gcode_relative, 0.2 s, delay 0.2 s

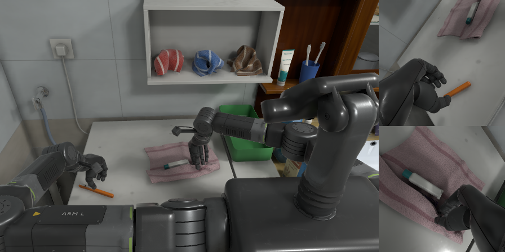R 503 151 29, -38 -9 -92, 89 22 -39, 0, tips 15 38 126, 20 51 126, 4 51 126, -12 47 121, -28 49 109. L 395 499 62, 0 0 -100, -92 39 1, 26, tips 15 -26 124, 21 -67 126, 4 -67 125, -13 -67 121, -27 -70 109. Base. Camera -301 249 786, 81 -7 -58, -6 -100 3

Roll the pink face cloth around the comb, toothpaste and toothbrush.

T1 G91 G1 X-1.1 Y-0.1 Z0.8
T2 G91 G1 X0.0 Y0.0 Z0.0 A0.0 B0.0 C0.0 S25.5
